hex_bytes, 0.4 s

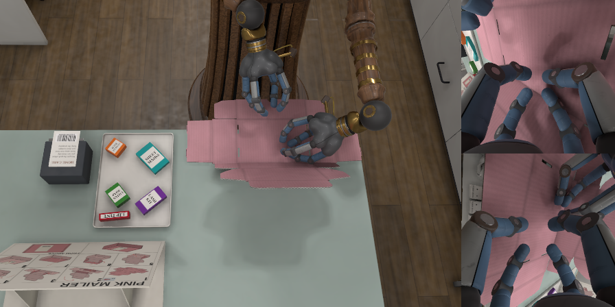R 160 1137 655, 25 70 -67, -49 -50 -71, 49, tips 0 -35 179, 34 0 179, 0 34 179, -34 0 179. L 223 1172 535, -71 70 -2, 48 50 72, 30, tips 0 22 176, 27 0 179, 0 -27 179, -23 -1 177. Base. Camera 2040, 3 92 40, 100 -4 0

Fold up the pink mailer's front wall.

6694E86209139E85EBBF0800800800800800800800800800800800800807803806800800800C508008338098008008008008008007DE80C811800800800
